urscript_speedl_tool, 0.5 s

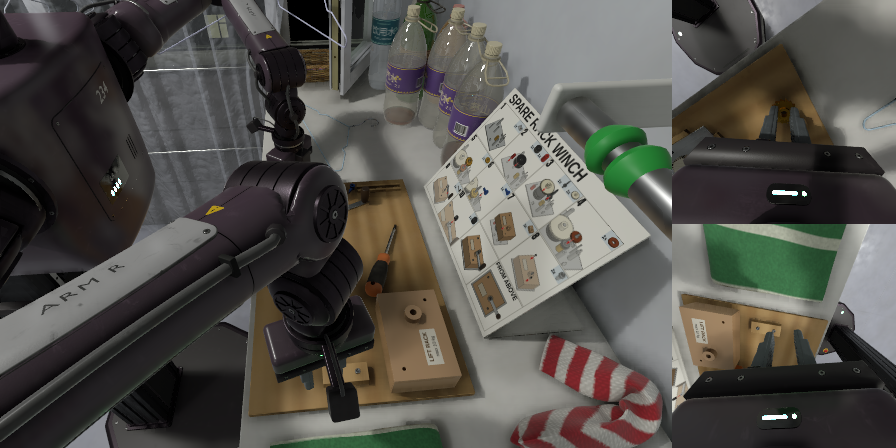R -17 472 190, 0 100 0, -93 0 -36, 28. L -102 581 684, 0 100 0, 51 0 86, 17. Base. Camera 626, 0 72 69, 100 0 0

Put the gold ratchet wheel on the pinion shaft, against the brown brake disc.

speedl(in_tool([0.000, 0.000, 0.000, 0.00, 0.00, 0.00]), a=5) # right
rq_move(190) # right
speedl(in_tool([-0.099, -0.120, -0.145, 0.00, -0.01, 0.10]), a=5) # left
rq_move(254) # left
set_base([0.000, 0.000, 0.000])
